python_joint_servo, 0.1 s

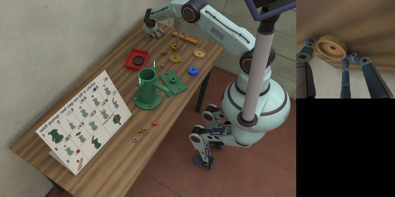R joints 10 60 59 -35 35 -16, 679 -221 739, 27 -41 -87, 84 54 1, 56, tips 0 -90 143, 8 4 147, -7 4 147. Torso joints 210. Base. Camera -79 982 1897, 32 -50 -80, -84 -54 0
arm.servo_j([0.177, 1.046, 1.031, -0.617, 0.611, -0.274])
arm.gripper.move(0.056)
arm.move_thumb(0.000, -0.090, 0.143)
arm.move_index(0.008, 0.004, 0.147)
arm.move_middle(-0.007, 0.004, 0.147)
torso.move(0.210)
base.move(0.000, 0.000, 0.000)

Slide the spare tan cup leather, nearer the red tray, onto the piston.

arm.servo_j([0.179, 1.047, 1.040, -0.627, 0.599, -0.265])
arm.gripper.move(0.055)
arm.move_index(0.007, 0.004, 0.147)
